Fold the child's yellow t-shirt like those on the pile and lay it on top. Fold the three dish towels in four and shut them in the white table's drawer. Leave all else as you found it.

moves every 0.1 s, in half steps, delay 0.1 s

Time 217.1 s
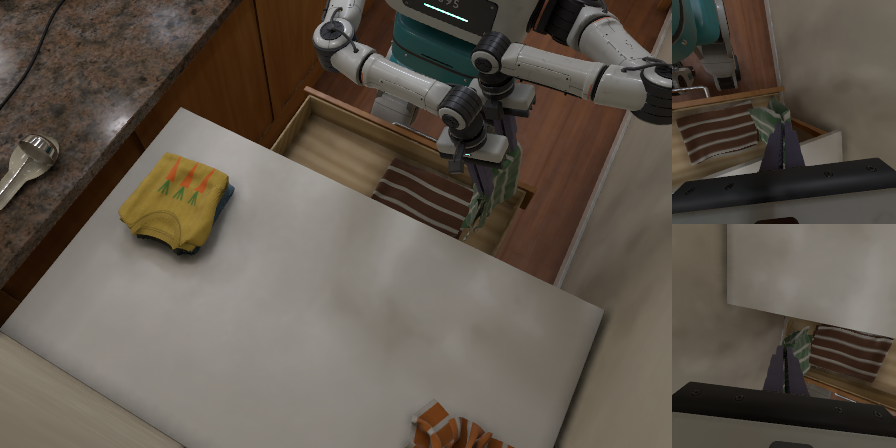C564 R580788408536592488419538545004e500738465 L596787435534592483580462454004e636708409

R498520501 L500522500
R500506500
hold
hold
hold
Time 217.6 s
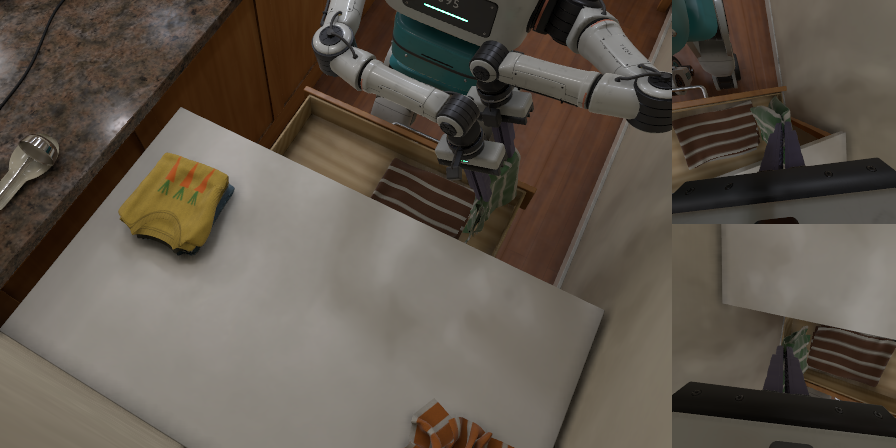C564 R580791408536592488419538545004e500740465 L596790435534593482581462454004e635710409

hold
hold
hold
hold
hold
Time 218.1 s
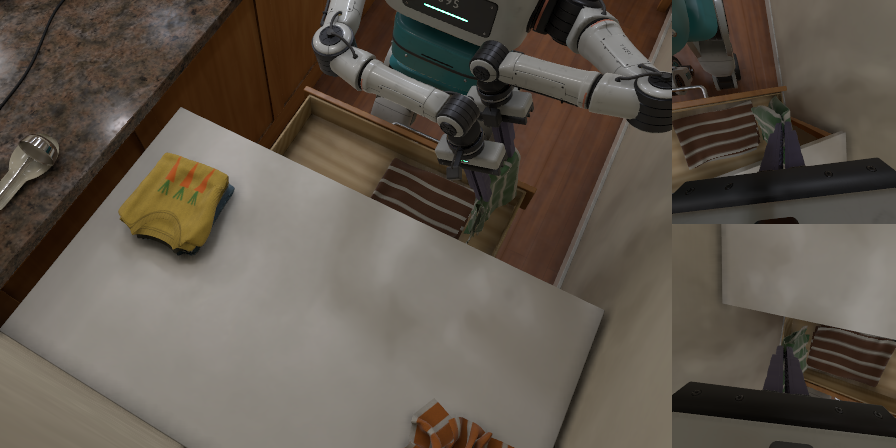C564 R580791408536592488419538545004e500740465 L596790435534593482581462454004e635710409

hold
hold
hold
hold
hold
R498510499 L501512502e494498500
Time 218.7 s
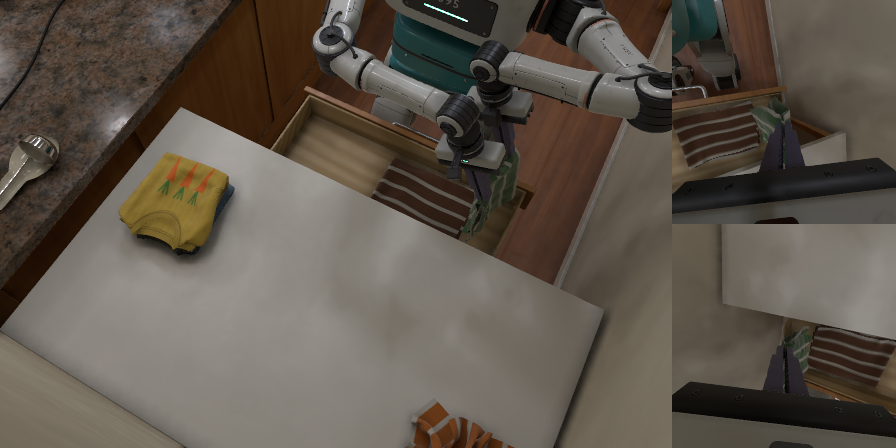C564 R580791408536592488419538545004e500740465 L596790435534593482581462454004e635710409

R498522499 L499524504
R496534499 L495536506
R492540502500502500500 L490542507
R486540508 L485540511
R477536513501500502500 L477536515501500502500
